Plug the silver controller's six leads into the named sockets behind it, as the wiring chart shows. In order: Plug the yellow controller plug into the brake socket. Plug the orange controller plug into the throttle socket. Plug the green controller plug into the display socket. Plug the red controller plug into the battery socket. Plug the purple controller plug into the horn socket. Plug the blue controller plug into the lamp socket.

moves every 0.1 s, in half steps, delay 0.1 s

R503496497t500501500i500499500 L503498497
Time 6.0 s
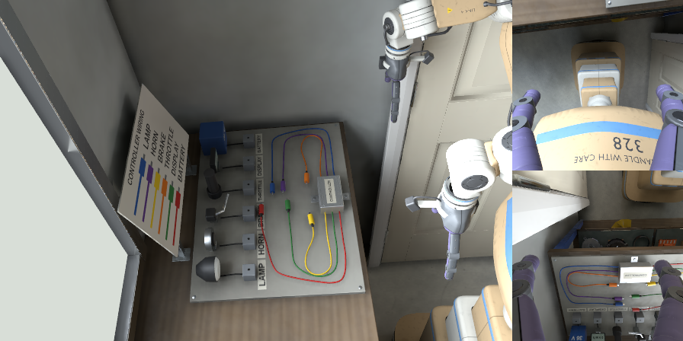C552 R563738494500600499496499400126t500426646i500574647e619666488 L570724379500600500504500600126t500575646i500426647e602661330

R503494497t500512500i500488500
R503492497
R503492497t500511499i500489499
Rt500507499i500490499e499494492
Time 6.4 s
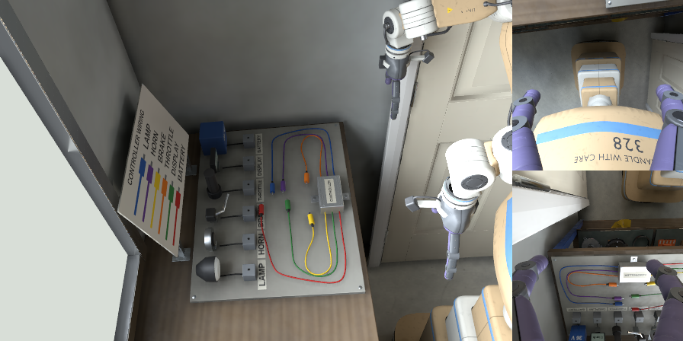C552 R563738494500600499496499400109t500437646i500562647e619666488 L570724379500600500504500600126t500575646i500426647e602661330

Rt500506500i500489500
R503496497t500505500i500488500
Rt500506500i500488500
Rt500507500i500488500
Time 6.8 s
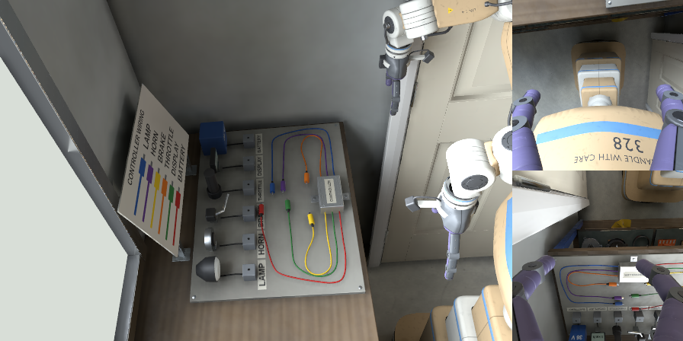C552 R563737494500600499496499400089t500444646i500550647e619665487 L570724379500600500504500600126t500575646i500426647e602661330

R503496497t500508500i500488500
R505494497t500508500i500488500
Rt500508500i500488500
Rt500508500i500488500
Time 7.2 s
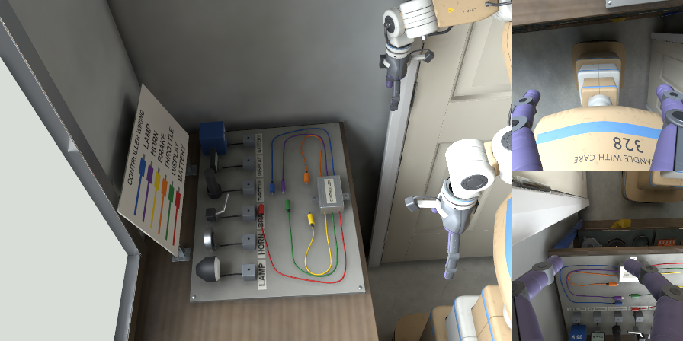C552 R564737494500600499496499400066t500454646i500536647e619665487 L570724379500600500504500600126t500575646i500426647e602661330

R503496497t500508500i500488500
Rt500511500i500495500
Rt500512500i500495500
R503494497t500512500i500497500 L503494497
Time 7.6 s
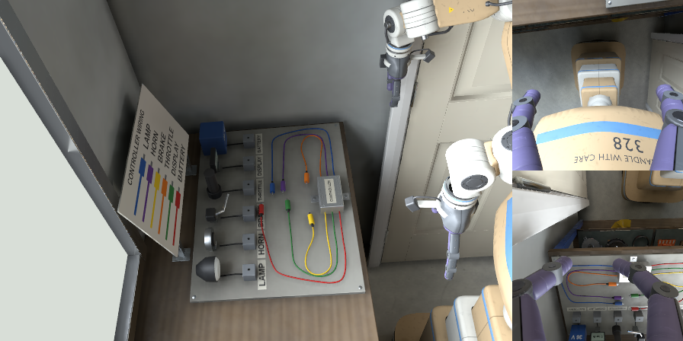C552 R564737494500600499496499400043t500465646i500525647e619665486 L570724379500600500504500600126t500575646i500426647e602661330

R503484497t500503500i500496499e496488499 L503486497e504488501
R503474497t500511496i500480493e498476499 L504476498e504474498
R503466497t500503499i500497499e498466499 L504466495e503466500
R503460497t500514496i500484494e497462497 L503460497e504462501
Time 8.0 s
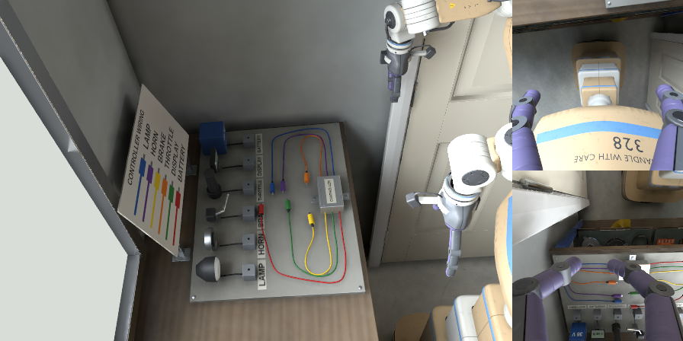C552 R564733494500600499495499400021t500477644i500514644e620662486 L570721379500600500504500600126t500575646i500426647e603657329

R503450497t500500502i500510503e497456495 L503452497e509456502
R503444497i500509503e498452490 L503446497e512456505
R503448497e496454492 L503448497e509458505
R501454498e495458496 L503454497e503458503
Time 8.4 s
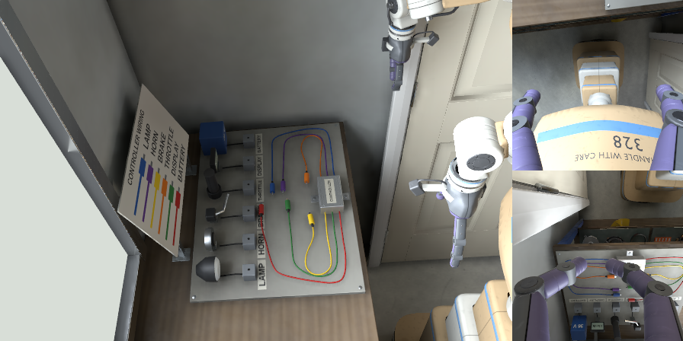C552 R564723494500600499496499400023t500479645i500519646e620652485 L570710379500600500504500600126t500575646i500426647e605648329

R503456500e496460499 L503458497e500460503
R503454497e498458499 L503458497e500460503
R503456497e498460499 L504456498e502460501
R503454497e496460499 L503454497e503458503
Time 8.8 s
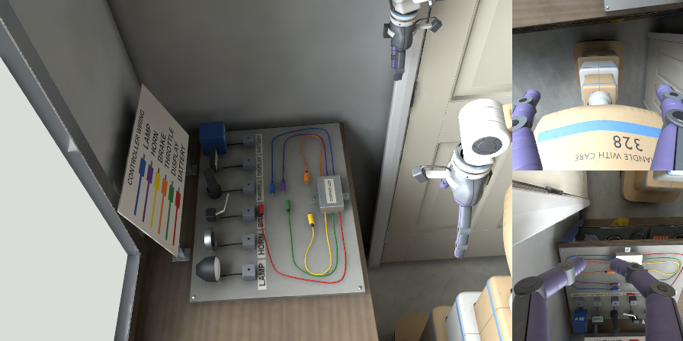C552 R564713494500600499496499400027t500478646i500521646e620643484 L570701379500600500504500600126t500575646i500426647e606638329

R503456497e496460499 L503456497e500460503
R503456497e496460499 L503458497e500460503
R503458497e497460500 L503460497e499460502
R503456497e496460499 L503456497e500460503
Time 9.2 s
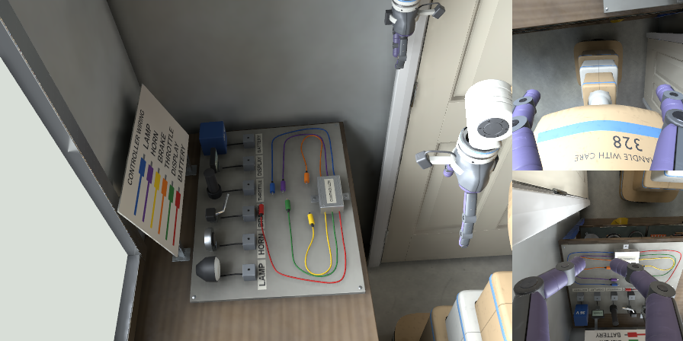C552 R564704494500600499496499400027t500478646i500521646e620634484 L570692379500600500504500600126t500575646i500426647e607629329

R503454497e496458499 L503456497e500458503
R503456497e497460500 L503458497e500460503
R503454497e496458499 L503456497e500458503
R503456497e496460499 L503456497e500460503
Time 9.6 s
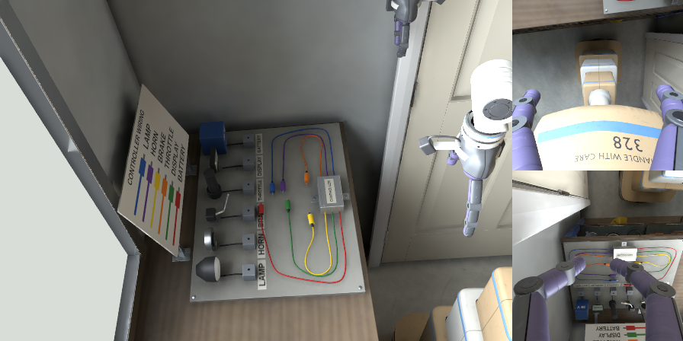C552 R564695494500600499496499400027t500478646i500521646e620625484 L570683379500600500504500600126t500575646i500426647e607620329

R503458497e496460499 L503458497e500460503
R503456497e496460499 L504456498e500460503
R503454497e496460499 L505456497e500460503
R503454497e496460499 L504456495e499460502
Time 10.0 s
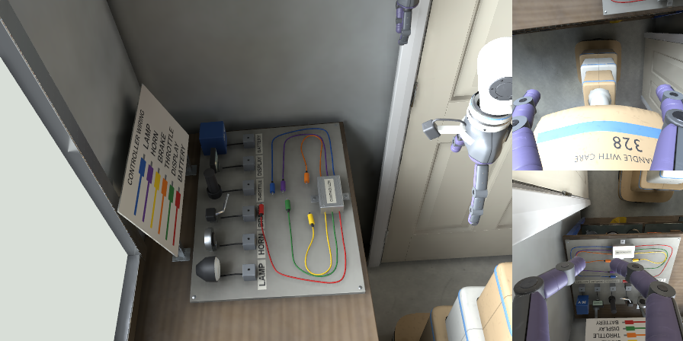C552 R564686494500600499496499400027t500478646i500521646e620616484 L570673379500600500504500600126t500575646i500426647e608610329

R504456498e496460499 L503458497e500460503
R503454497e496458499 L503456497e502458504
R503458497e497458500 L503458497e499458502
R503466497e498462506 L504466495e493460499
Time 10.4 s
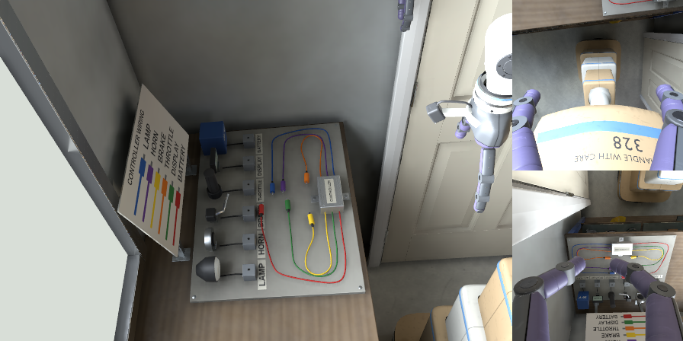C552 R563677494500600499496499400027t500478646i500521646e620606484 L570664379500600500504500600126t500575646i500426647e608601328

R503476497e496474507 L503478497e493470499
R503484497 L503486497
hold
hold
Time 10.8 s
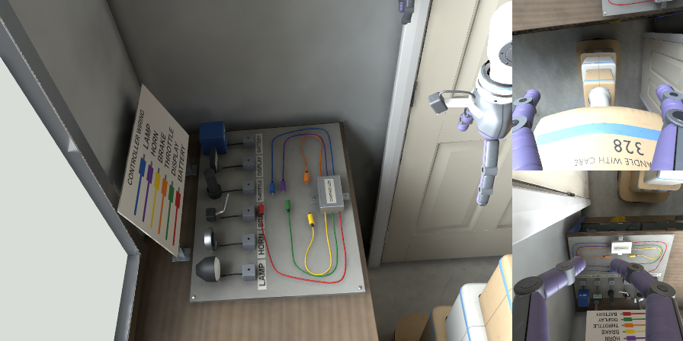C552 R563673494500600499496499400027t500478646i500521646e620600485 L570661379500600500504500600126t500575646i500426647e607594327

hold
hold
hold
B500499504
B499496513
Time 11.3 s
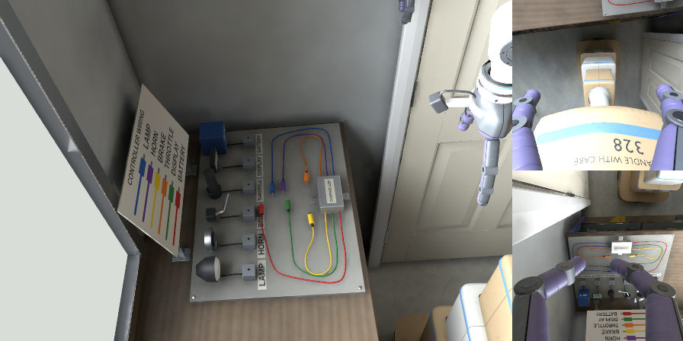C552 R563673494500600499496499400027t500478646i500521646e620600485 L570660379500600500504500600126t500575646i500426647e608594327

B498492523
R504498498 B497488533
B496485542
B496483550
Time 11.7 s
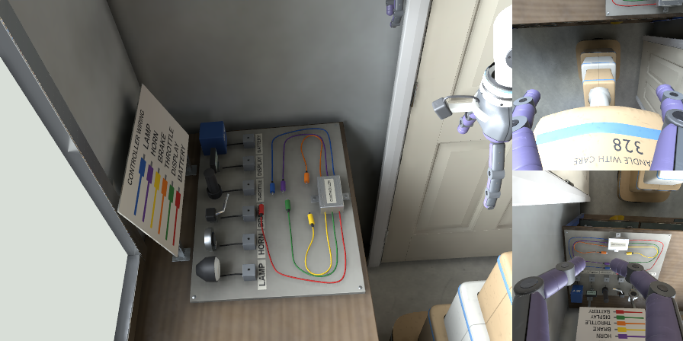C552 R555673491500600499504499400027t500478646i500521646e613600486 L571660377500600500496500600126t500575646i500426647e612594329

B495480559
B495478566
B495476571
B494475575
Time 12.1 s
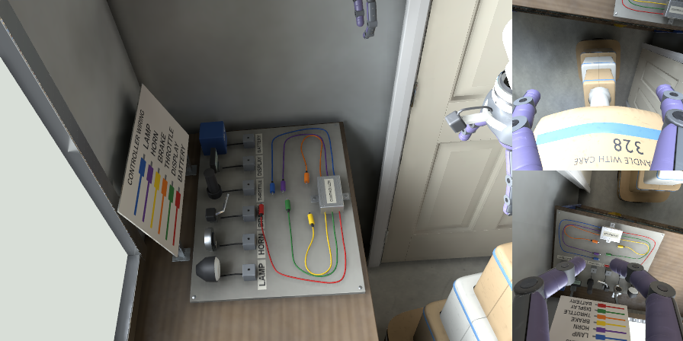C552 R538673482500600499522499402027t500478646i500521646e597600488 L574660373500600500478500597126t500575646i500426647e622594333

B494473579
B494472581
B494472581
B494473580
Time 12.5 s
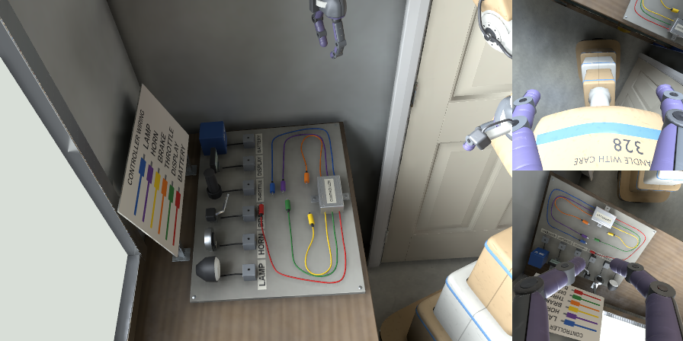C552 R518673467501600500544499410027t500478646i500521646e574600486 L579660369500600500455500589126t500575646i500426647e635594341

B495474577
B495474575
B495476569
B495479563
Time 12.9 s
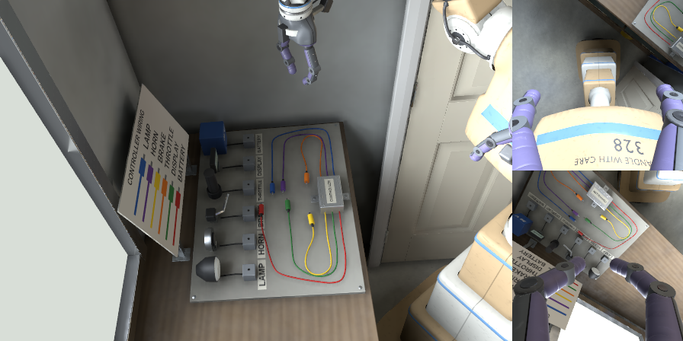C552 R502673447501600500564499423027t500478646i500521646e552600479 L584660366500600500436500577126t500575646i500426647e646594352

B495481556
B496484548
B497487539
B497490530
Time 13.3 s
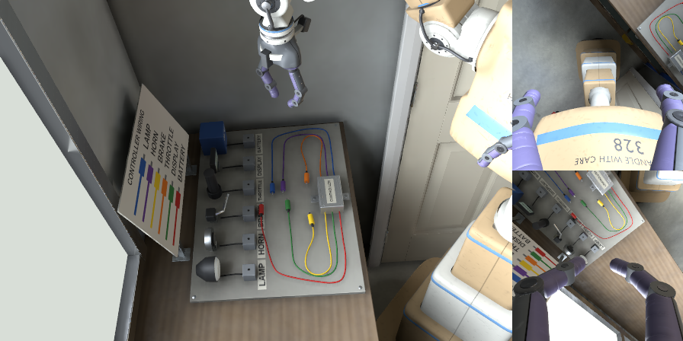C552 R495673432501600500575499434027t500478646i500521646e538600471 L588660365500600500424500565126t500575646i500426647e652594361

B498493519
B499497509
hold
hold
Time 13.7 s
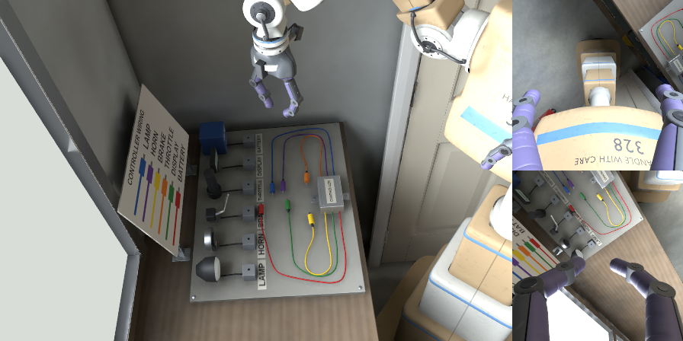C552 R493673427501600500578499438027t500478646i500521646e533600467 L589660365500600500421500562126t500575646i500426647e654594365

hold
hold
hold
R503500503
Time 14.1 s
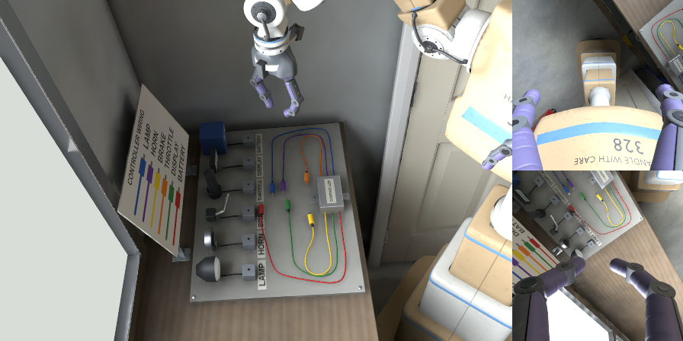C552 R493673427501600500578499438027t500478646i500521646e533600467 L590660365500600500421500562126t500575646i500426647e653594365

R500506503500502500500
R495516506500504500500
R488530511498506499500
R482546516497508500500
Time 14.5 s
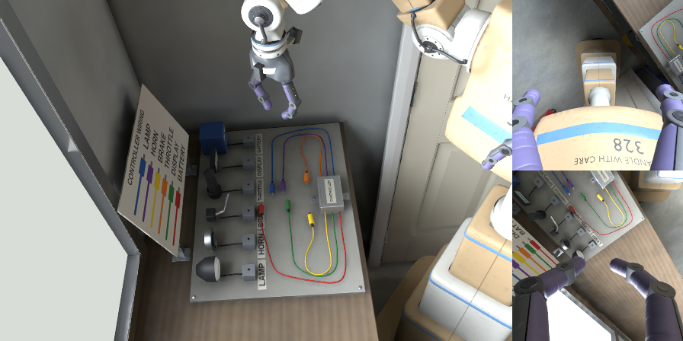C552 R491676428501600500577499436027t500478646i500521646e532601468 L590660365500600500421500562126t500575646i500426647e653594365

R478560521497512500500
R478574523496514499500
R480588525496516499500e452560533
R484602526494520498500e450572539
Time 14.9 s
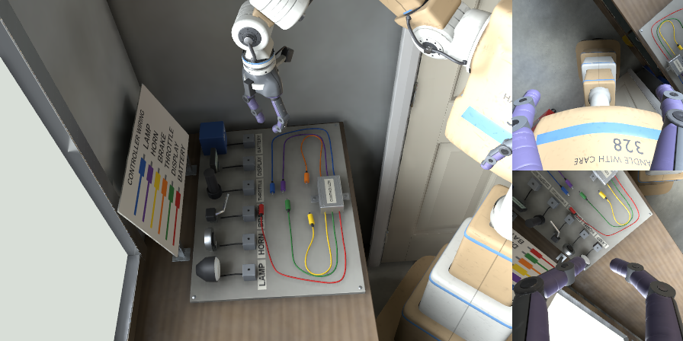C552 R486691432502600497571496430027t500478646i500522646e525609473 L589660365500600500421500562126t500575646i500426647e653594365

R488612527493524499500e455582543
R497624526493528499500e461592548
R508632525490532500500e468602551
R521636522488534498500e478606555
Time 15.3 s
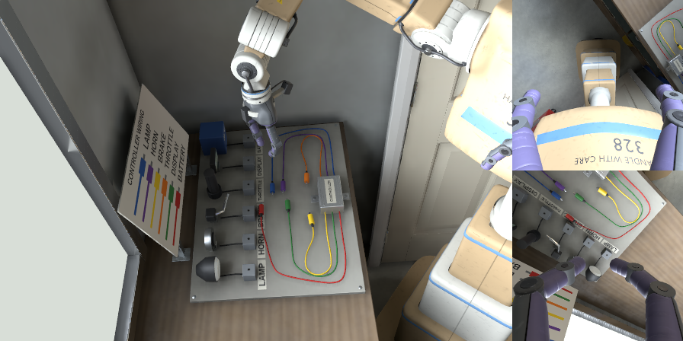C552 R483718438504600492556491418027t500478646i500522646e515627483 L589660365500600500421500562126t500575646i500426647e654594365

R536642522488540498500e489620558
R544636516487544500500e503624559
R528616497479548506500
R496582473472552518500
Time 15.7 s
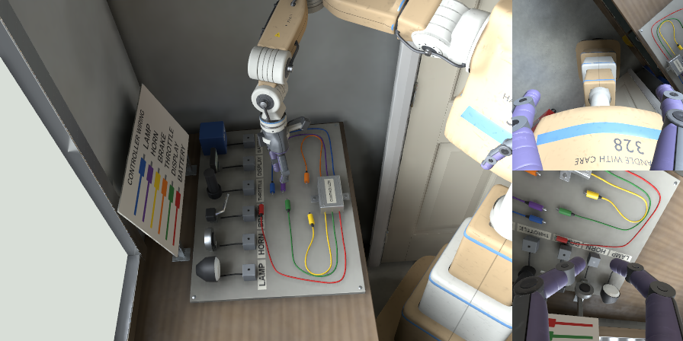C552 R490748441501598482529482406027t500478646i500522646e512651495 L590660365500600500421500562126t500575646i500426647e654594365

R469556462470558527500
R462542464472564528500e551624529
R469534472475566524500e559624517
R478532482478570518500e566622505
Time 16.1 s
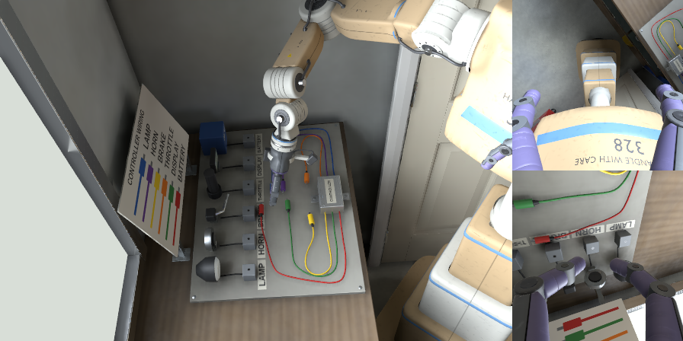C552 R483761434474591468491464407027t500478646i500522646e521677504 L590660365500600500421500562126t500575646i500426647e654594365

R489532494480570515500e572616491
R499530502485570511500e574608483
R511530509491566508500e575598471
R525530513494562501500e576586464
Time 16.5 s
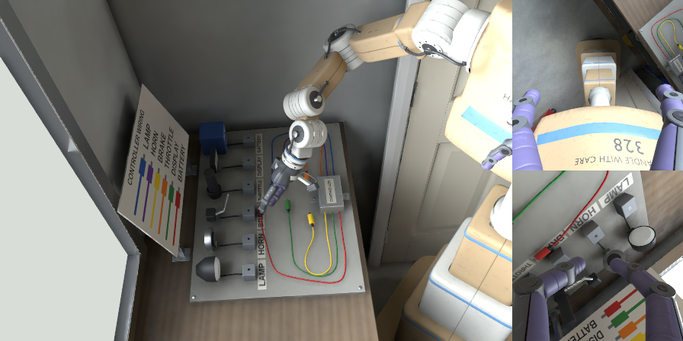C552 R480768433452584476451452428027t500478646i500522646e535702503 L590660365500600500421500562126t500575646i500426647e654594365

R539532516498560496500e574576457
R551532516500558490500e571564455
R560528515503552487500e562552453
R565526512504548485500e555542455
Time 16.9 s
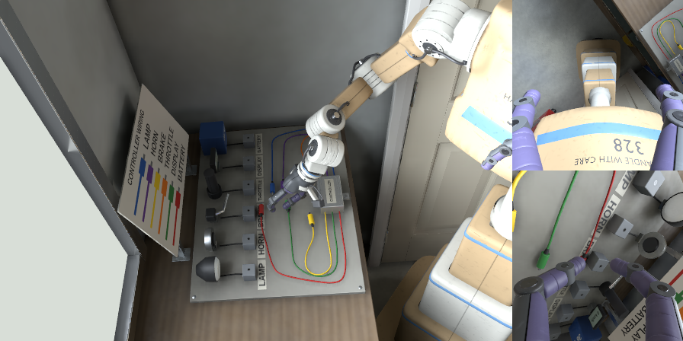C552 R489776437451587497422455456027t500478646i500522646e552719494 L590660365500600500421500562126t500575646i500426647e653594365

R563522508504538485500
R563516505506534484500
R557512503504528485500
R548508501503520487500
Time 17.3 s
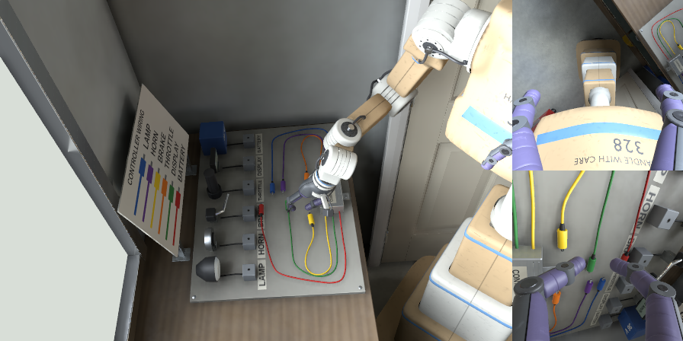C552 R503781439463592512408466478027t500478646i500522646e563727486 L590660365500600500421500562126t500575646i500426647e653594366

R537506499503514490500
R523502498502508494500
hold
R504498501
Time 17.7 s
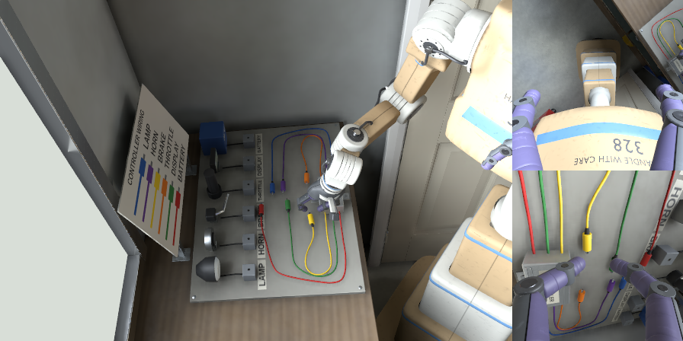C552 R509783439470594516405472486027t500478646i500522646e568729481 L590660365500600500421500562126t500575646i500426647e653594366

hold
hold
R497512503502502488500
R495530506502502476500
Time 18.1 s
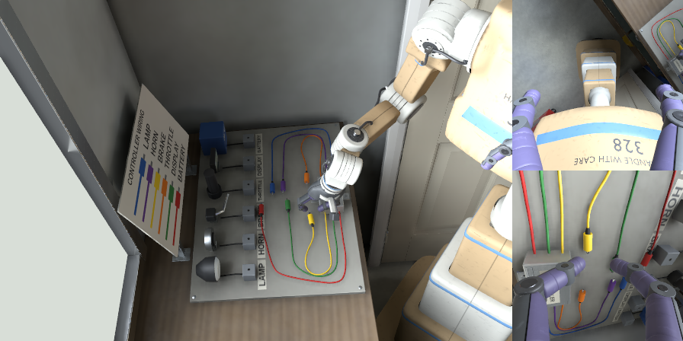C552 R509783439471594517405473486027t500478646i500522646e568729481 L590660365500600500421500562126t500575646i500426647e653594366

R496544507501500467500
R495550509501500464500
R498546509499500476500
R499536507499500489500
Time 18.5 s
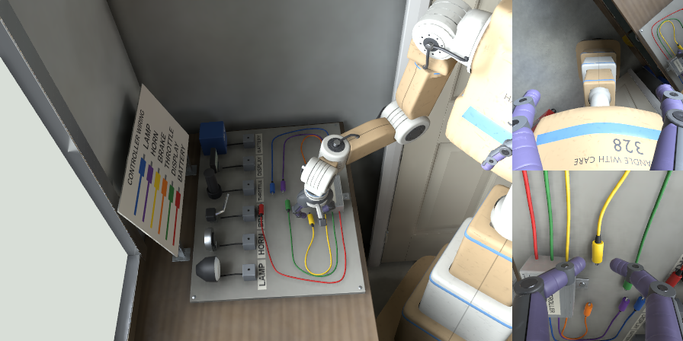C552 R508794440495598517401497487027t500478646i500522646e568732467 L590660365500600500421500562126t500575646i500426647e653594366

R501524506
R502518504
R502514504
R502510501500500500500
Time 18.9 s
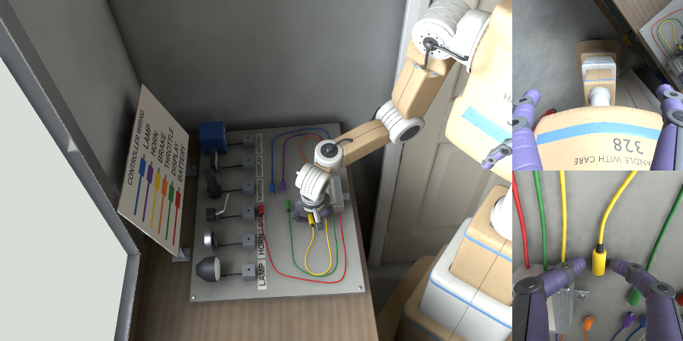C552 R508800442498599517401500487027t500478646i500522646e565731467 L590660365500600500421500562126t500575646i500426647e653594366

hold
R503506503
Ri500501501
Rt500500501
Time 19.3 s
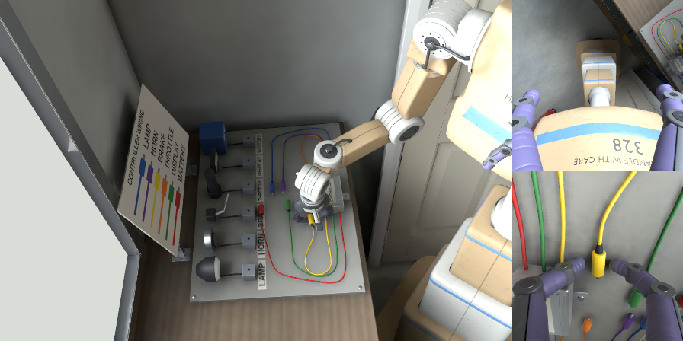C552 R508800442498599517401500487027t500478646i500521646e564731467 L590660365500600500421500562126t500575646i500426647e653594366

Rt500504501i500497501
R503502503i500496501
R503498503t500505500
Rt500506500i500494500
Rt500506500i500494500
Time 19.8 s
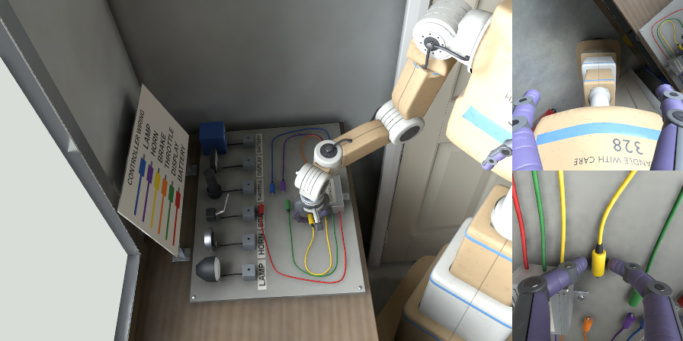C552 R508800442498599517401500487021t500481646i500518647e564731466 L590660365500600500421500562126t500575646i500426647e653595366

R504502501t500506500i500494500
R504504501t500506500i500494500
Rt500506500i500494500
Rt500505498i500493497
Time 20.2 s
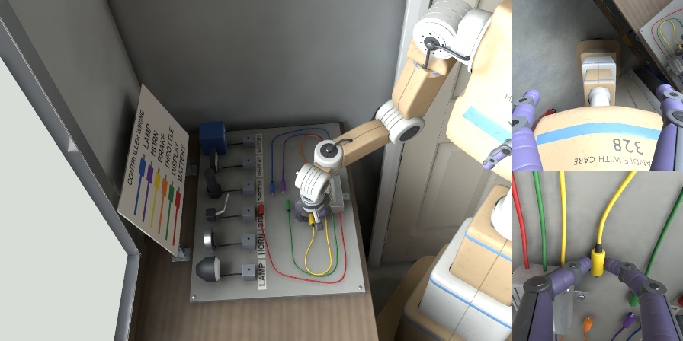C552 R508800442498599517401500487012t500485647i500514647e564731467 L590660365500600500421500562126t500575646i500426647e653594366

Rt500512494i500483492
Rt500518490i500475486
Rt500519490i500474486
Rt500518492i500475487
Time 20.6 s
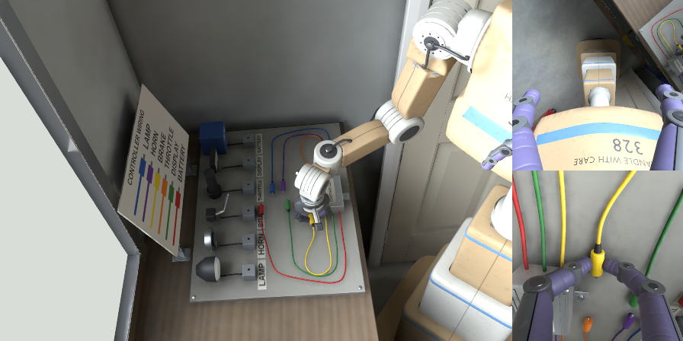C552 R508800442498599517401501487008t500487645i500512646e564731466 L590660365500600500421500562126t500575646i500426647e653595366

hold
hold
R503498500
R503490500
R503482500
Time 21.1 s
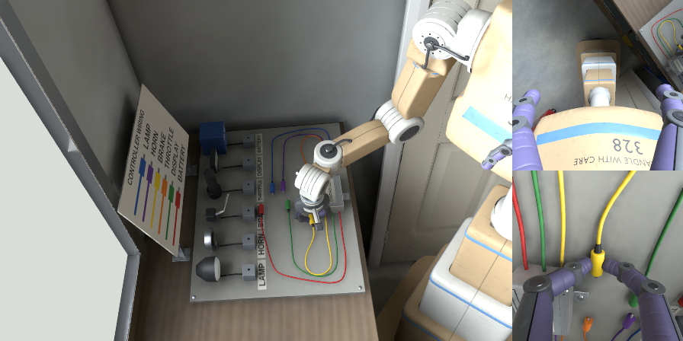C552 R508800442498599517401501487008t500487646i500511646e564731467 L590660365500600500421500562126t500575646i500426647e653594366

R503470500496504507500t500513495i500482492
R503462503493506512500t500508497i500489496
R503456503486510520500t500509497i500487495
R500452503481516526500
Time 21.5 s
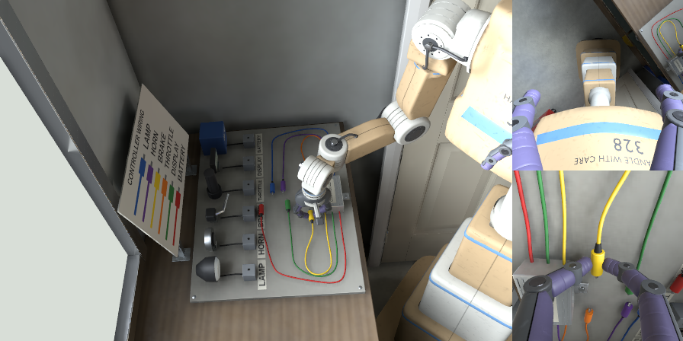C552 R507794442493599513401494490009t500486646i500512647e568732467 L590660365500600500421500562126t500575646i500426647e653594366

R497448503476520532500t500511495i500484492
R495446503472522534500t500513494i500481491
R493446502469524534500t500515493i500479489
R490446502469524534500t500516492i500477488
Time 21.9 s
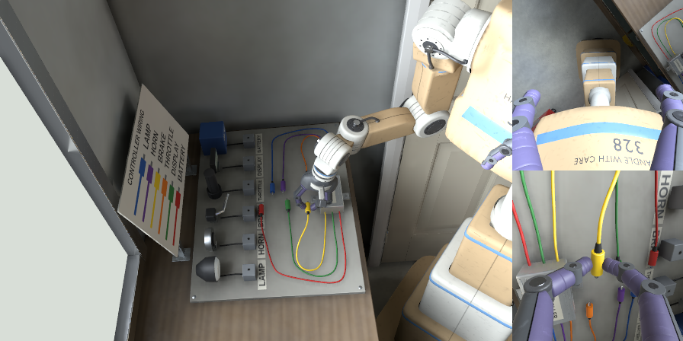C552 R506783442471596498405471508009t500487646i500512646e581731471 L590660365500600500421500562126t500575646i500426647e653594366

R489446504469526534500t500518491i500474486e547482546
R486448504468526533500e543480548
R482450503466526532500e544480528
R478452505466526529500
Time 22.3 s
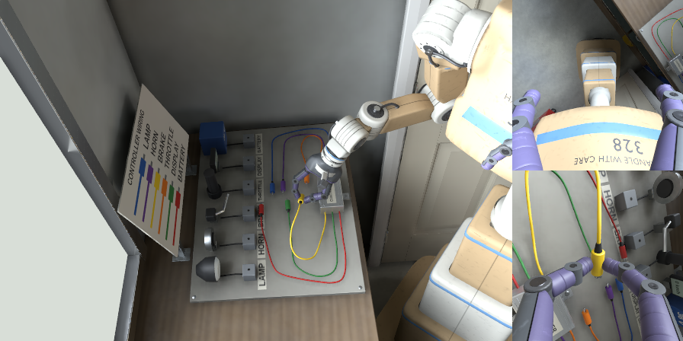C552 R502772442448584485418455535008t500487646i500512646e592728479 L590660365500600500421500562126t500575646i500426647e653595366

R472456506466528529500
R468462505466530529500e531494487
R462470505465532530500e519496490
R458478507466534529500e507500488
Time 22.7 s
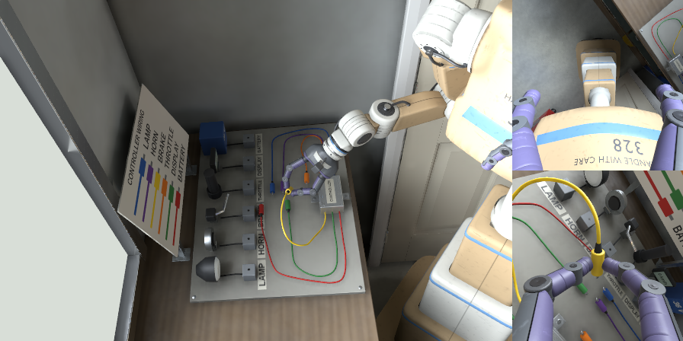C552 R494763443428566479438453563008t500487646i500512646e600726478 L590660365500600500421500562126t500575646i500426647e653594366

R455488507467534527500e498506480
R452496508467534527500e489510466
R452506505466536526500e481514464
R455516504466538526500e472516452
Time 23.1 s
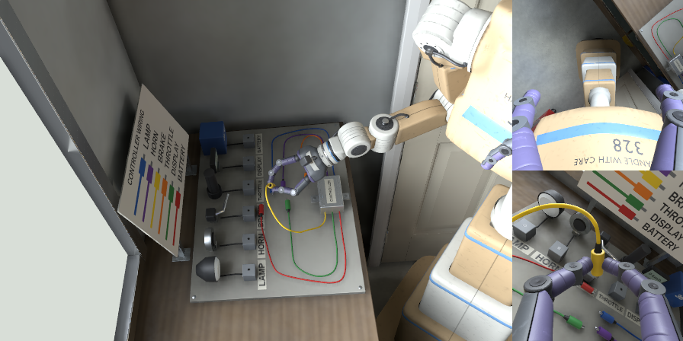C552 R483761445412546485466463586008t500487645i500512646e600727474 L590660365500600500421500562126t500575646i500426647e653594366

R458524504467540525500e466518444
R458528504467542525500e455518438
R462534505468540523500e449514430
R469538503474536520500
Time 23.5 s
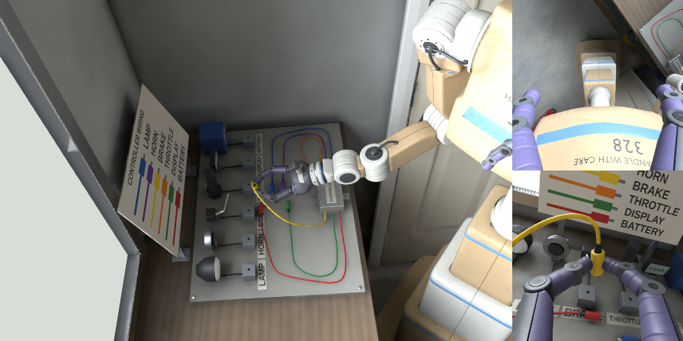C552 R473767446404527503498483599008t500487645i500512646e592730463 L590660365500600500421500562126t500575646i500426647e653594366

R476542501479532516500
R482544500483526512500
R487540500489516507500
R493536502495508503500
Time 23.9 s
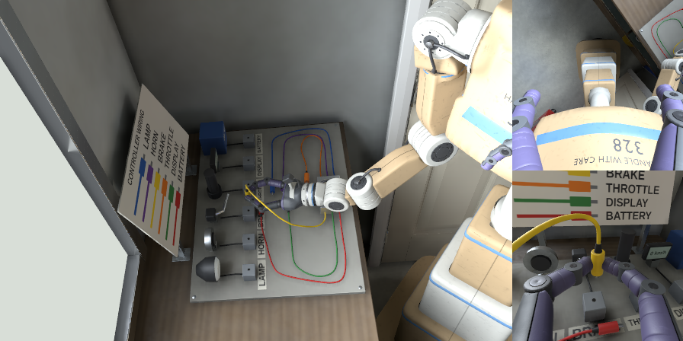C552 R467776447404518520520499598008t500487645i500512646e581731449 L590660365500600500421500562126t500575646i500426647e653594366

R496532502497504500500t500515494i500477489
R500526500t500509496i500485493
R500520500t500507497i500488495
R503514500
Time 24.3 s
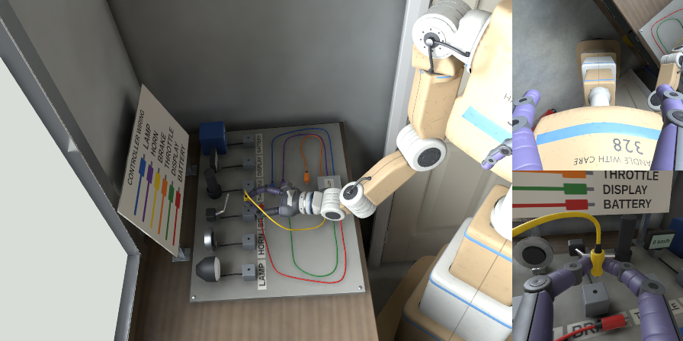C552 R466783447404517522523501597009t500487646i500512646e573731445 L590660365500600500421500562126t500575646i500426647e653594366

R503508500
R502504501
hold
hold
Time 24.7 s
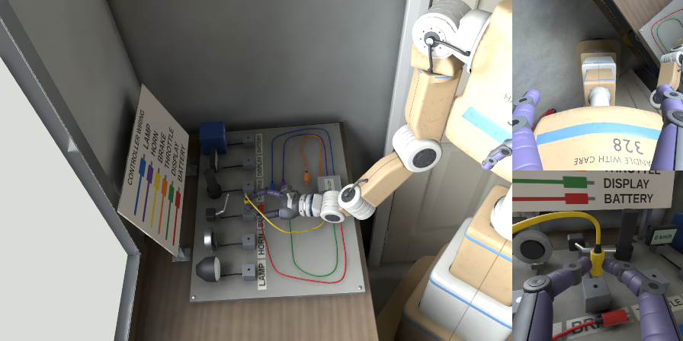C552 R466786447404517522523501597009t500486646i500512646e571731444 L590660365500600500421500562126t500575646i500426647e653594366

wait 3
R503496500
hold
hold
R503496500
R503498500
R503506500
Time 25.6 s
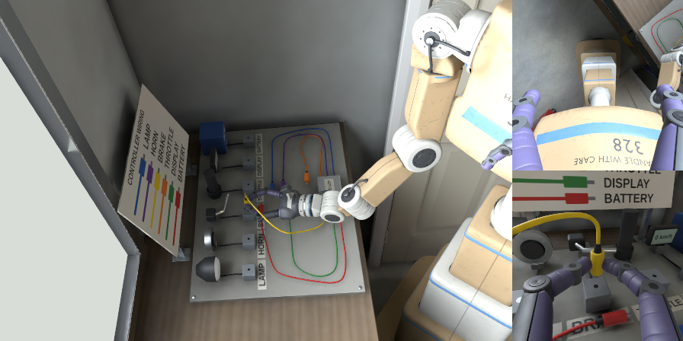C552 R466786447404518522523501597009t500486646i500512646e570730444 L590660365500600500421500562126t500575646i500426647e653594366

R502514501501500498500
R502514501
R504510501
R503504500
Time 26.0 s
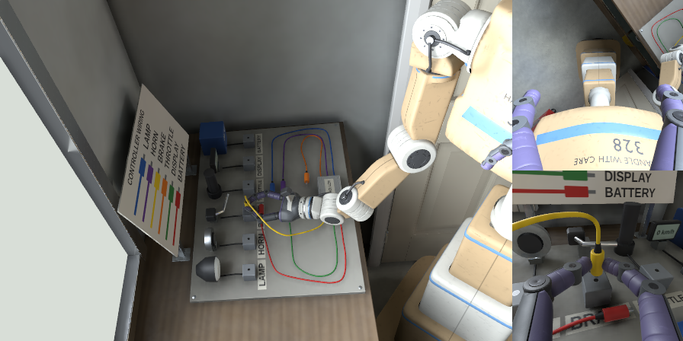C552 R466789447404518522523500597009t500486646i500512646e567730444 L590660365500600500421500562126t500575646i500426647e653594366

R503502500
hold
R504502501
hold
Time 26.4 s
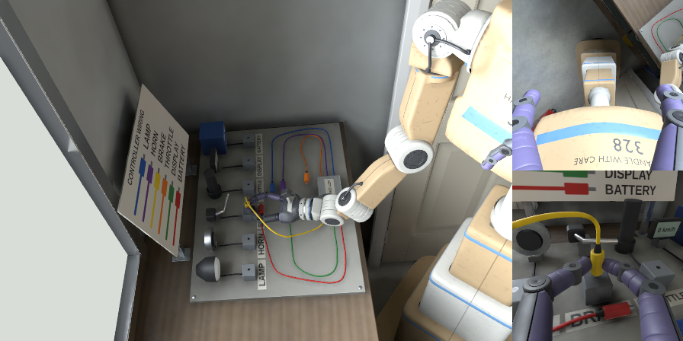C552 R466790447404518522523500597009t500486646i500512646e566730443 L590660365500600500421500562126t500575646i500426647e653594366

R502502501
R502502501498500499500t500510496i500485493
Rt500512495i500483492
Rt500514494i500480490
